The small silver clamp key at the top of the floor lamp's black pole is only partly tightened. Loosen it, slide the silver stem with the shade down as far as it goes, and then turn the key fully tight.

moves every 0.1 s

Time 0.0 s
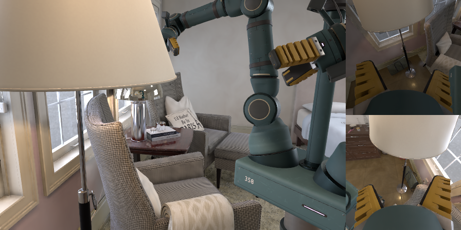C513 R486498512466554423406480527087e573459504 L550508380419548534552532579087e667466393

hold
R500502500 L500502500
R500507500e500507500 L500507500e500507500
R500513500e500514500 L500513500e500514500
R500519500e500520500 L500519500e500520500
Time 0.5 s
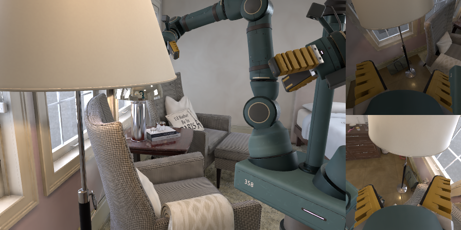C513 R486502512466554423406480527087e573462504 L550512380419548534552532579087e667469393

R500523500e500521500 L500523500e500521500
R500528500e499523501 L500528500e499522499
R500525500e499522500 L500525500e499521499
R500522500e500521500 L500522500e500521500
R500520500e500521500 L500520500e500521500
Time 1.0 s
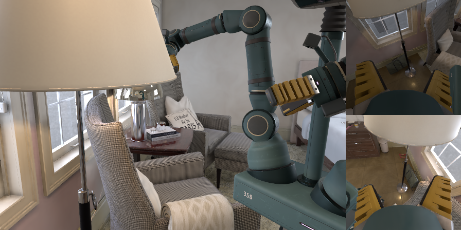C513 R486515512466554423406480527087e573473505 L550525380419548534552532579087e666480393

R500520500e500521500 L500520500e500521500
R500521500e500521500 L500521500e500521500
R500521500e500521500 L500521500e500521500
R500520500e500521500 L500520500e500521500
R500522500e500522500 L500521500e500522500
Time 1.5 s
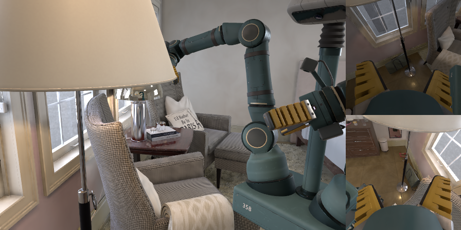C513 R486525512466554423406480527087e573485505 L550536380419548534552532579087e666491393

R500521500e500521500 L500521500e500522500
R500521500e500522500 L500521500e500522500
R500520500e500522500 L500521500e500522500
R500518500e501522500 L500518500e501522501
R500512500e501518499 L500512500e501519501
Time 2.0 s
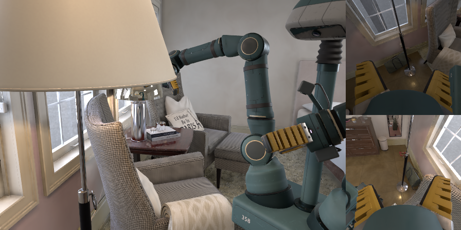C513 R486536512466554423406480527087e573496505 L550546380419548534552532579087e666502393

R500505500 L500505500
R500501500
hold
hold
hold
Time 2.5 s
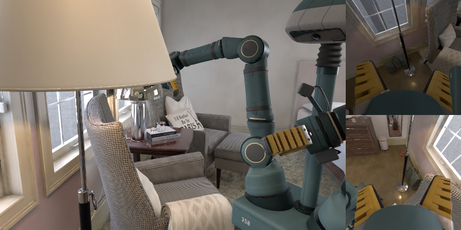C513 R486536512466554423406480527087e573498504 L550547380419548534552532579087e667505393

R499506494498501500461 L493501502502500501461
R498512488496503499500 L484502505503501503500
R497520481494505498500 L474502507505501504500
R496526475492507498500 L466502509507501506500
R494532468490508498500 L458502512509502508500
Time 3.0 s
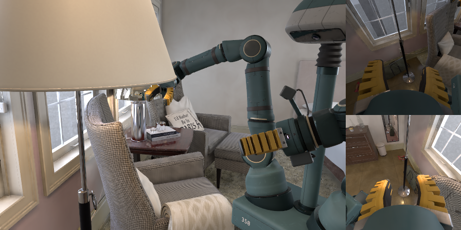C513 R485545503461546421408485537049e575498504 L538547383417539539551529581057e658503388

R493537463488510498500 L450503514511503509500
R492539461488511497500 L446502515512502509500
R492540460487511497500 L445501516512502510500
R492539460487510497500 L447500516511502510500
R491540459487511497500 L446500515512502510500
